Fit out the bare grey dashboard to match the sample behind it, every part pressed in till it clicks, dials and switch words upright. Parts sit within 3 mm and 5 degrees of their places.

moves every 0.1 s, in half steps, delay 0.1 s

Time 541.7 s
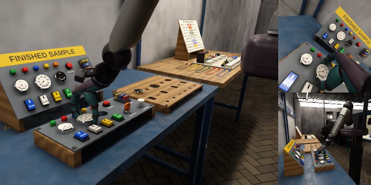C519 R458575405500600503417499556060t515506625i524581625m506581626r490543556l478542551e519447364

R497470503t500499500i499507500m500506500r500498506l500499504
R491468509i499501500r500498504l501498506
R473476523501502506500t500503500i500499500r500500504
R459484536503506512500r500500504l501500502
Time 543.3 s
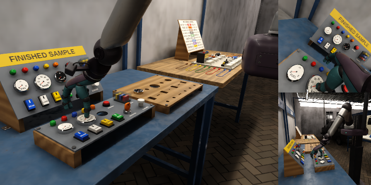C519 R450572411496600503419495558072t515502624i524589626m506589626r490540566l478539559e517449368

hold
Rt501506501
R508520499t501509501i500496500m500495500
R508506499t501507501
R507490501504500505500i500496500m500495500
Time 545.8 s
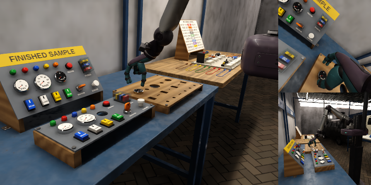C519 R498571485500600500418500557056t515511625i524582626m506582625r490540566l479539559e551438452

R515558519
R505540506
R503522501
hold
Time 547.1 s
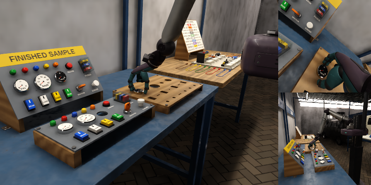C519 R500579487500600500418500558056t515511625i524582626m506582625r490540566l479539559e551445456

Rt500506500i500495500m500495500
hold
Ri500495500m500495500
Rt500504500i500495500m500495500
Rt500504500i500495500m500495500
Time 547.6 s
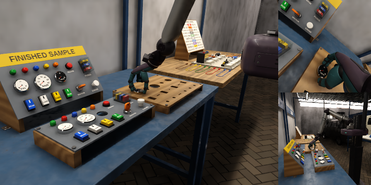C519 R500579487500600500418500558046t515516625i524578626m506577625r490540566l479539559e551445456

Rt500504500i500494500m500495500
Rt500504499i500498499m500499499
Rt501514497i499494498m500495498r500500498l500500499
Rt502524494i499490497m500491497r500500497l500500497
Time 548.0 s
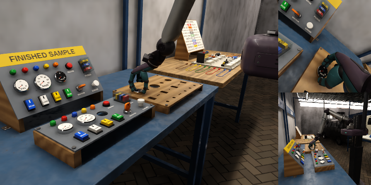C519 R500579487500600500418500558041t515518625i524574625m506574625r490540566l479539559e551445456

Rt502526494i499487498m500489497r500500497
Rt502525494i499486498m500487497r500500497l501500498
R502494499r500500497l501501498
R502488499i498486497l501501498
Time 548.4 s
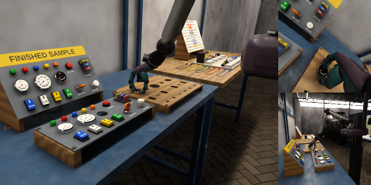C519 R500579487500600500418500558039t515520624i525574625m506574625r490540563l479539556e551445456

R502478499r500500497l500500498
R502468499l500500498
R502454499r500501497l500500498
R500442496
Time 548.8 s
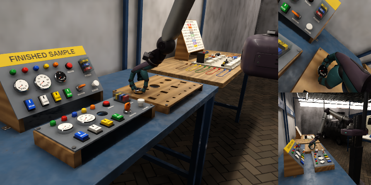C519 R500576487500600500418500558039t515520624i524573625m506573625r490540559l479540553e552442455

R494424487r500501498l500501498
R488414468
R474420437
R460436406r499501499
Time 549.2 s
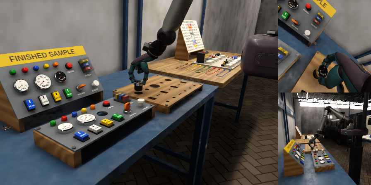C519 R499565485500600500418500558039t515520624i524573625m506573625r490541557l478541551e554432449

R448458381
R443476370
R441488364r500502499
R441494364
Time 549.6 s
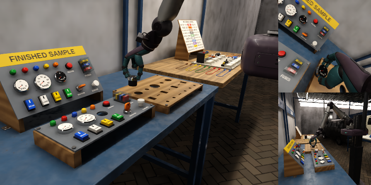C519 R492558470500600500418500557039t515520624i524573625m506573625r490542556l478541551e546426436

R441496364
R442498362
R442500362
R442502362
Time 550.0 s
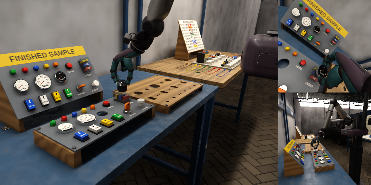C519 R481558446500600500418500558039t515520624i524573625m506573625r490543556l478541551e532425410

R441508366
R445518374
R458532403
R475544435t503525493
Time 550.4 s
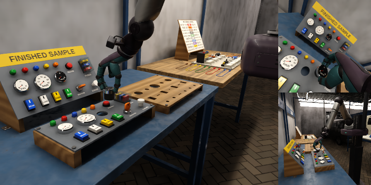C519 R472560426500600500418500558039t515520624i524573625m506573625r490543556l478541551e525429389

R488540468
R497532488
hold
hold
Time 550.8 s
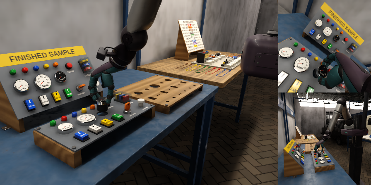C519 R469566420500600500418500558039t516520624i524573625m506573625r490543556l478541551e522433385

R504502498
hold
hold
hold
R503498501
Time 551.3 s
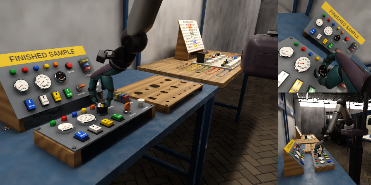C519 R469567420500600500418500558039t516520624i524573625m506573625r490543556l478541551e522434385

hold
R503498503
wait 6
R503502501502500499500
R503508501504500500500
R503514501
R502516499
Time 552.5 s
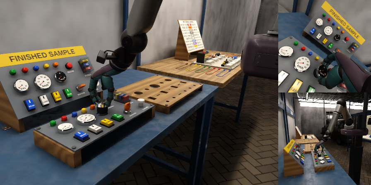C519 R469567420500600501418500558039t516520624i524573625m506573625r490543556l478541551e521435385

R503514501
hold
hold
hold
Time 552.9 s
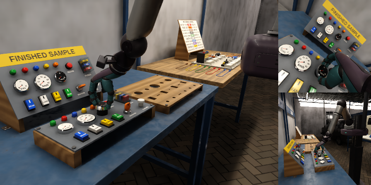C519 R469570420500600502418499557039t516520624i524573625m506573625r490543556l478541551e520437384

hold
R503508501500498500500
R503518501
R503526501
R502524499500498500500
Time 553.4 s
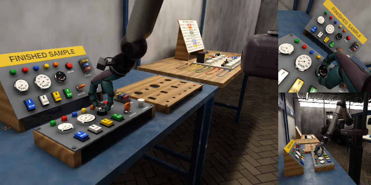C519 R469572420500600502418499557039t516520624i524573625m506573625r490543556l478541551e519439385

R504516498
hold
R504502500
hold
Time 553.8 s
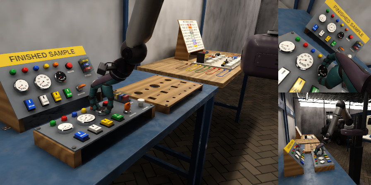C519 R469574420500600502417499556038t516520624i524574625m506573625r490543556l478541551e518441385

hold
R503502501t501513498i499493499m500494498
Rt500499500i500499500m500499500
Rt500498500i500502500m500502500
R503496501t500496500i500504500m500504500
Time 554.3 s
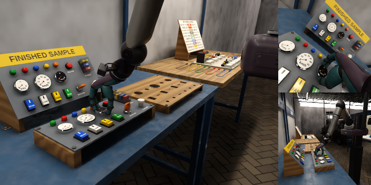C519 R469575420500600502417499556042t516517624i525575626m506575625r490543556l478541551e518441385

R503486501t500492500i500509500m500509500r500499502l500499502
R503476501i499508500m500508500r500496503l501497503
R499470503t499496500i499504500m500504500r500499505l500498505
R493470508r500499503
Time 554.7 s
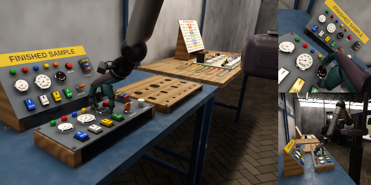C519 R469572420500600502417499556057t516510624i524583626m506583625r490540559l479539554e519439385

R476476520502502505500r500501505l500500502
R461486531503504512500t500501500l501500502
R461496531503504512500r500501503
R471502524r500500502l501500502
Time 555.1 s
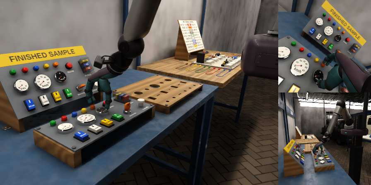C519 R465570423497600503418496557057t515511624i524583626m506582625r490541563l479539557e519438385

R486506513l500500502
R494510505
R501516502r500499501
R503522501
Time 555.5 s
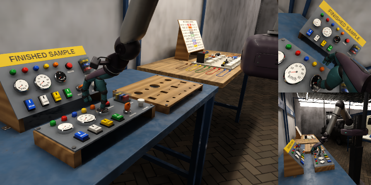C519 R462571425495600504419494558056t515511624i524583626m506582625r490541565l478539559e518441387

R503524501
R504526500
R504526500
hold
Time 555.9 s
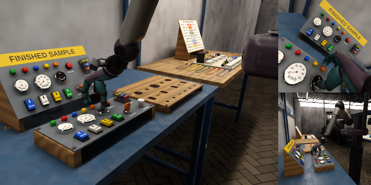C519 R461572426495600503419494558058t515510624i524583626m506582625r490540566l478539559e517442388

Rt501502501
R506524499503500503500t501503501
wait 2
R506508499t501505501i500497500m500497500
R506490499t501508500
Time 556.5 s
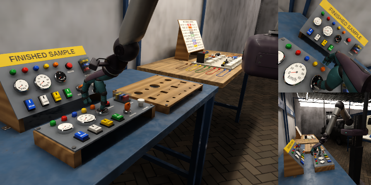C519 R461572425496600502419495558058t514510624i524583626m506582625r490540566l478539559e517442388

R506476499t501516498i500493499m500493498r500500497l501501498
R505458502t502526495i499489498m500488497
R514430502t500497500i500501500m500501500r500500501l500500501
R529410502500500500500t499489502i500504501r500500502
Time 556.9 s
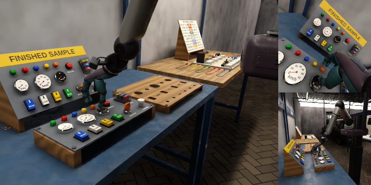C519 R462570425495600503419494558034t516526622i523575625m506575624r490540564l479540558e518440387

R552400503
R577402505498500496500r500500501
R603418508
R621438511498500495500
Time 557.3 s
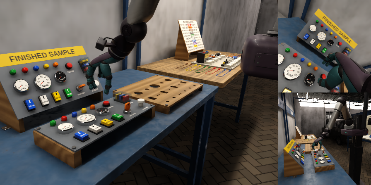C519 R469554426495600503419494558049t515515624i523579626m506579625r490540566l478539560e530424387

R635460511
R639476511496498495500
R644488512
R644494512496500495500
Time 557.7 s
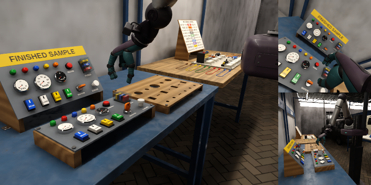C519 R490548427497600502418497558049t515515624i523579626m506580625r490540566l478539560e540414395

R644498512496500495500
R638498510
R620500509
R597500506
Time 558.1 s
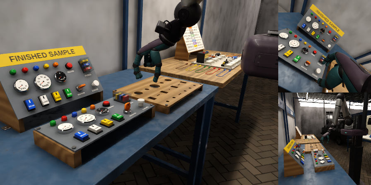C519 R509547429499600501418499558049t515515624i523579626m506580625r490540566l478539560e546410401

R568500504
R543500502
R525498502
hold
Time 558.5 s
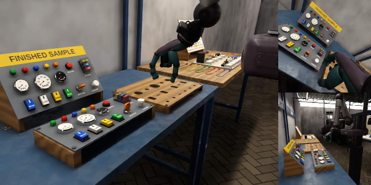C519 R522547430499600500418499558049t515515624i523579626m506580625r490540566l478539560e550409407

hold
hold
R503500501
hold
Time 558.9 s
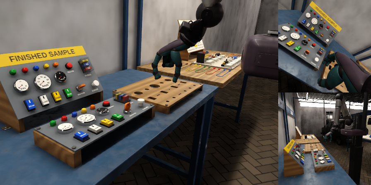C519 R522547430500600500418500558049t515515624i523579626m506580625r490540566l478539560e550409407

hold
hold
hold
hold
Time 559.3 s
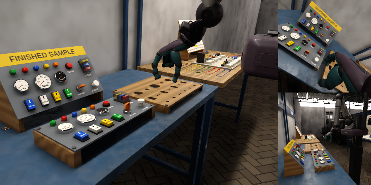C519 R522547430500600500418500558049t515515624i523579626m506580625r490540566l478539560e550409407

hold
hold
hold
hold
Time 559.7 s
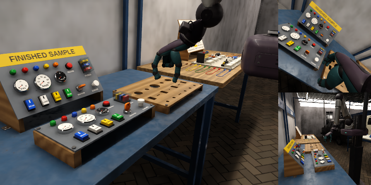C519 R522547430500600500418500558049t515515624i523579626m506580625r490540566l478539560e550409407

done
